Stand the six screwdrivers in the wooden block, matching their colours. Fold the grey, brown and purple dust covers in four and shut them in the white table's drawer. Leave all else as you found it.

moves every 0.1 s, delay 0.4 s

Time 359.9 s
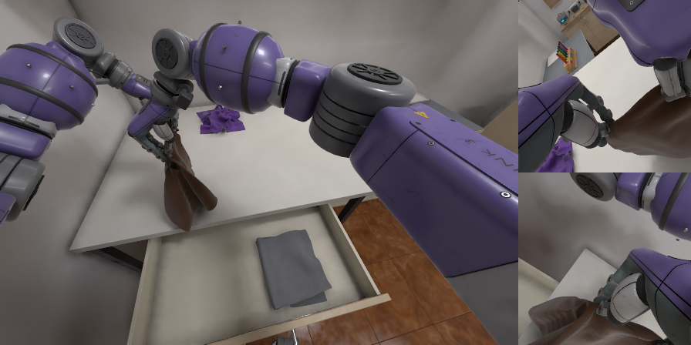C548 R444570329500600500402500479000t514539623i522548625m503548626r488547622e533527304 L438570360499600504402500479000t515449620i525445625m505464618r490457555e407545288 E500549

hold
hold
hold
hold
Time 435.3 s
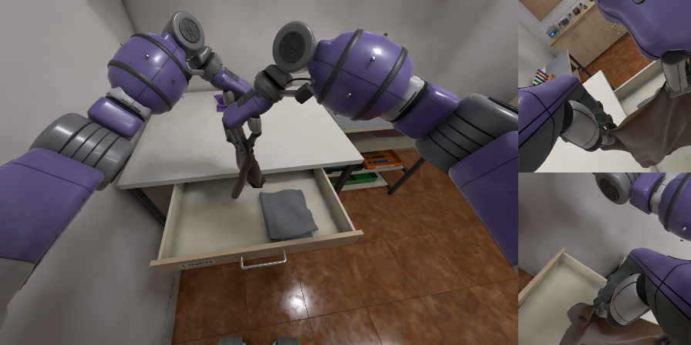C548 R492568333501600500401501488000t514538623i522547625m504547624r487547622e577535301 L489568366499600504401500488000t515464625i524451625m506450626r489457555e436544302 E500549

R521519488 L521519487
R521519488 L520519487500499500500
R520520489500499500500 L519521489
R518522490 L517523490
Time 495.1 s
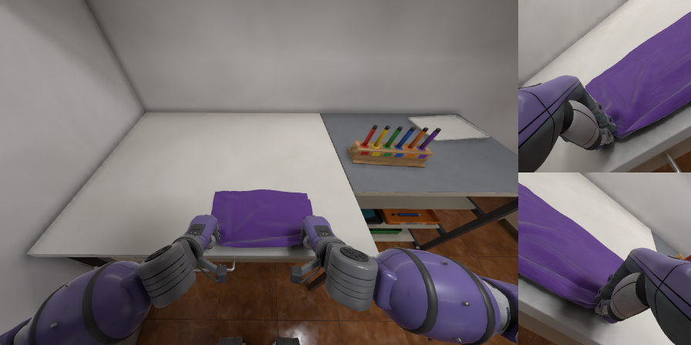C548 R535623298500599510501490599000t514540625i522549625m504550626r487547622e609574250 L470623299500600510498510401000t513461625i524453625m506450625r490457555e401585235 E500549

Rt501487500i500518500m500521501r499520501 Lt502511499i501480501m500481499r500503509
Rt501478500i500523500m501519500r500521500 Lt501520500i501477501m500477500r500502508
Rt502474501i498524499m501518500r501513499 Lt500526501i500478499m500477501r500501506
Rt500485500i499513499m501510499r501510499 Lt500515501m500489501
Rt500496500i499503500m501505500 Lt500505500i499495499m500498500
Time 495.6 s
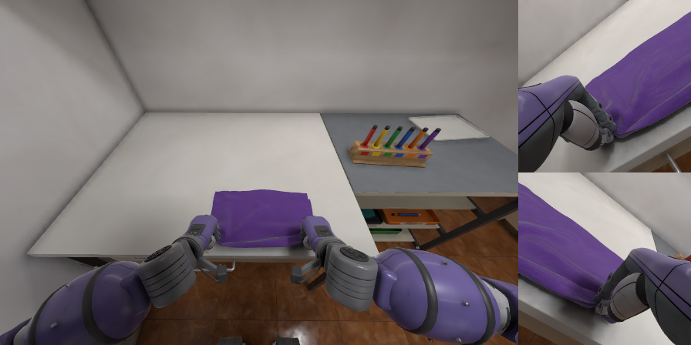C548 R535623298500599510501490599000t514541623i522554625m503556625r487557623e609574250 L470623299500600510498510401000t515459623i524446626m506445624r490459560e401585235 E500549

Lt500499500
hold
Rt500501500
hold
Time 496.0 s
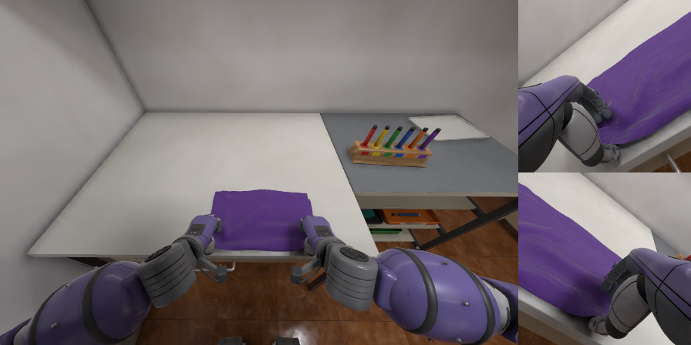C548 R535623298500599510501490599042t515518624i521576625m504574625r488574622e609574250 L470623299500600510498510401042t515482624i524425625m506424625r490460566e401585235 E500549

hold
R500499501499500500500 L500499501
R501493502496500500500 L500493502497499500500
R501485505493500500500 L500486504493499500500
R500478507489500500500e499489521 L501479507489499501500
R499476510488500500500 L502476510488500501500
R496484517493500500500 L505484516492500500500
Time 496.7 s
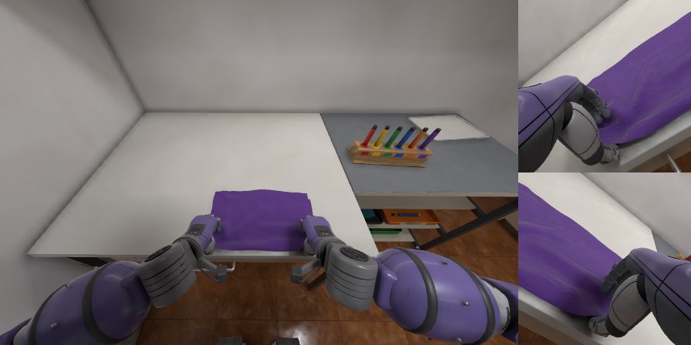C548 R535623298500600509501491600040t515519624i521574625m504574625r488575622e609573251 L470623299500600509499509400040t515481624i524425625m506425625r490460566e402585236 E500549

R493495523 L508495522498500500500
R491501525501499500500 L509501525502500500500e512502518
R491503527503500500500 L509503527503500500500
R491504527503500500500 L509503527503500500500
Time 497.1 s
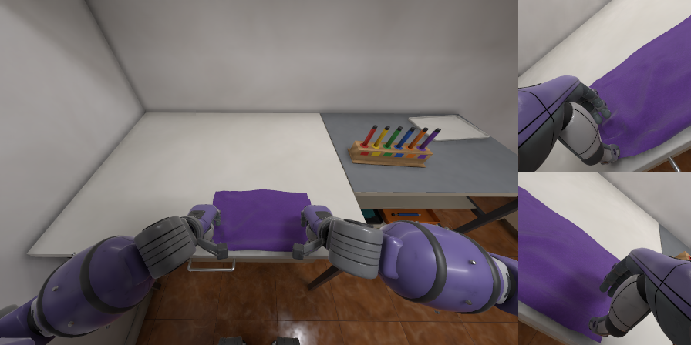C548 R535614302500600495501505600040t515519624i521574625m504574625r488575622e607570260 L470614302500600495500495400040t515481624i524425625m506425625r490460566e406586248 E500549

R491504526503500500500 L509504526503500500500
R493508523503500500500 L507509523503500500500
R494514519503500500500 L506514519503500500500
R497518512e495504502 L504517511
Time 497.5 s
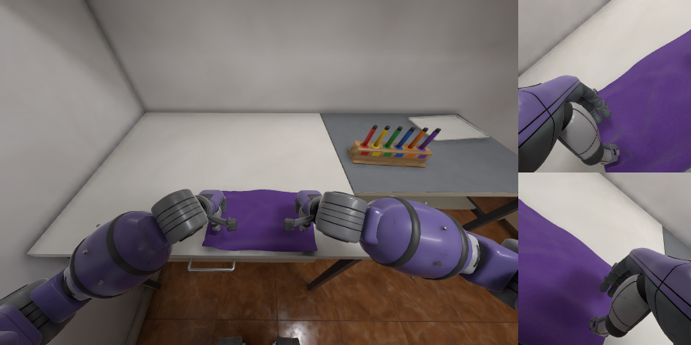C548 R531614313500600496501504600040t515519624i521574625m504574625r488575622e602572266 L474614313500600496500496400040t515481624i524425625m506425625r490460566e412588255 E500549

R499518505e498503499 L501518505
R500515502e499503497 L500516502
R500511501 L500511501
L500506500
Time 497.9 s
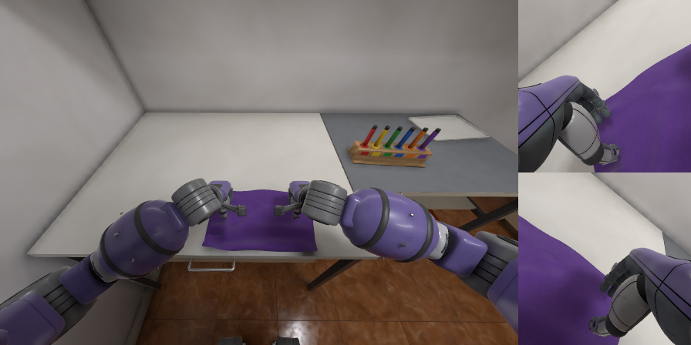C548 R528619322500600499500501600040t515519624i521574625m504574625r488575622e598575268 L477619323499600500500500400040t515481624i524425625m506425625r490460566e416589257 E500549

R500502499
hold
R500500500
hold
